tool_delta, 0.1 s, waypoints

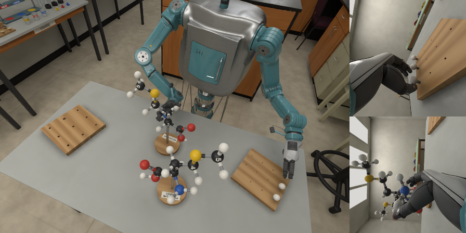R 8 622 553, 29 -62 -73, -79 27 -55, 88, tips 15 -4 125, 24 98 126, 7 99 126. L 521 723 315, 17 85 -50, 49 37 79, 34, tips 15 -22 124, 24 -71 126, 6 -71 126. Base. Camera 779, 4 77 64, 100 -5 0

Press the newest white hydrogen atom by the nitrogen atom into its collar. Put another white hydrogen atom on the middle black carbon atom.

R500500512500500500499t500500500i500500500m500500500 L500500511500500500501t500501500 B500500500
